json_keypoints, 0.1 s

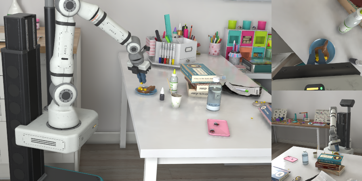R 362 302 61, 14 42 -90, 95 -32 0, 11. Base. Camera 827 -1571 662, -24 91 -32, 96 27 4
{"arm": {"points": [345.3, 252.1, 168.6, 347.7, 307.1, 60.9, 376.8, 297.1, 60.9]}, "base": [0.0, 0.0, 0.000]}

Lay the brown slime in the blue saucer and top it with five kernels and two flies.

{"arm": {"points": [343.7, 260.6, 166.7, 347.1, 315.9, 59.3, 373.7, 306.8, 59.1]}, "base": [0.1, 0.0, 0.000]}
